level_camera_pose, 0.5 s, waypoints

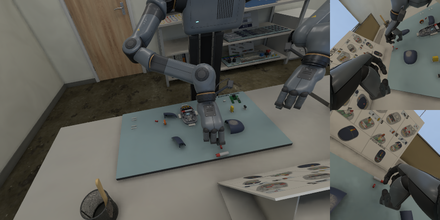R 111 455 367, 1 100 -4, 0 -4 -100, 4, tips 17 31 108, 25 61 109, 6 44 75, -13 40 66. L 353 384 422, 0 100 0, 73 0 68, 4, tips 18 -32 108, 25 -61 109, 6 -43 74, -13 -40 67. Base. Camera 1259, -9 63 77, 99 14 0
R528614342501600496500496400004t500500500i500500500m500500500r500500500 L588596355500600500573500568004t500500500i500500500m500500500r500500500 B500500500

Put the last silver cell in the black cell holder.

R532621331501600495501495400005t500499500 L588596356500600500573500568004r500499500
